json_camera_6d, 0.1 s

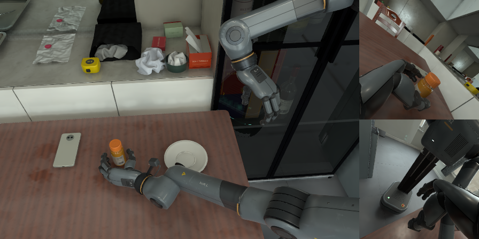R 221 -33 758, 2 68 73, 69 52 -50, 66, tips 17 5 124, 27 88 125, 6 88 125, -16 88 121. L -206 119 883, -31 -53 79, 95 -24 21, 59, tips 17 -7 124, 27 -84 125, 6 -82 125, -16 -82 121. Camera 1542, -1 -68 -73
{"right": {"position": [0.221, -0.033, 0.758], "rotation": [0.723, -0.516, 0.459, 0.691, 0.523, -0.499], "gripper": 0.066, "thumb": [0.017, 0.005, 0.124], "index": [0.027, 0.088, 0.125], "middle": [0.006, 0.088, 0.125], "ring": [-0.016, 0.088, 0.121]}, "left": {"position": [-0.206, 0.119, 0.883], "rotation": [-0.080, -0.814, -0.576, 0.949, -0.239, 0.206], "gripper": 0.059, "thumb": [0.017, -0.007, 0.124], "index": [0.027, -0.084, 0.125], "middle": [0.006, -0.082, 0.125], "ring": [-0.016, -0.082, 0.121]}}

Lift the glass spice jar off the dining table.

{"right": {"position": [0.221, -0.033, 0.758], "rotation": [0.723, -0.516, 0.459, 0.691, 0.522, -0.500], "gripper": 0.066, "thumb": [0.017, 0.006, 0.124], "index": [0.027, 0.087, 0.125], "middle": [0.006, 0.088, 0.125], "ring": [-0.016, 0.088, 0.121]}, "left": {"position": [-0.209, 0.115, 0.887], "rotation": [-0.083, -0.815, -0.574, 0.948, -0.241, 0.206], "gripper": 0.052, "thumb": [0.017, -0.009, 0.124], "index": [0.027, -0.079, 0.125], "middle": [0.006, -0.077, 0.125], "ring": [-0.016, -0.077, 0.121]}}
